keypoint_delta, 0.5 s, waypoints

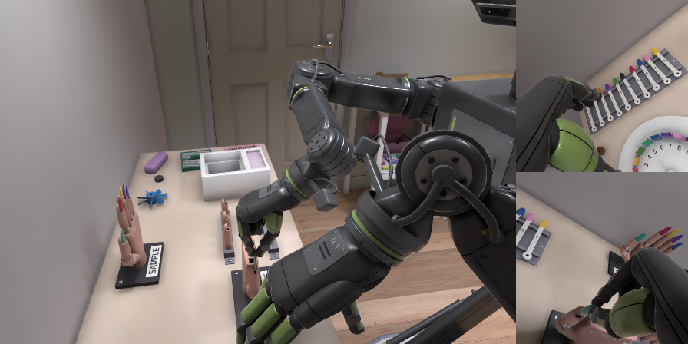R -18 432 507, -12 99 -1, -99 -12 4, 0, tips 15 39 124, 17 52 126, 6 45 63, -10 43 56, -22 42 51. L 39 339 264, 0 100 0, 99 0 13, 96, tips 15 12 123, 21 -106 124, 4 -106 125, -13 -107 122, -28 -104 102. Base. Camera 609, -1 47 88, 100 3 0

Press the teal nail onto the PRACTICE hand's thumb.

R498510501500500498500500498t501512496i502489496m500500501r500500500l501499501 L500500500500500501500500501 B500500500
